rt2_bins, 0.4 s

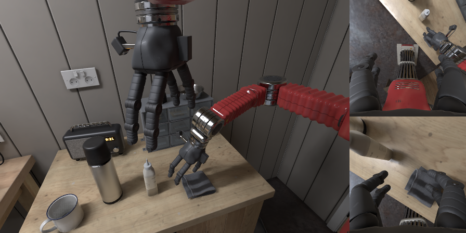R 530 -167 961, 33 9 -94, -26 -95 -19, 84, tips 18 -50 147, 18 50 146, -18 49 146, -18 -50 147. L 472 3 1295, 0 0 -100, 0 -100 0, 126, tips 18 74 147, 18 -74 147, -18 -74 147, -18 74 147. Camera 324 230 1445, 44 -76 -48, -88 -47 -5

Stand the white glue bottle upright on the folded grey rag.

0 137 129 140 121 74 201 85 128 128 128 128 128 128 128 128 128 128 128 128 128 128 128 128 128 128 0 128 128 128 128 128 128 128 128 128 128 128 128
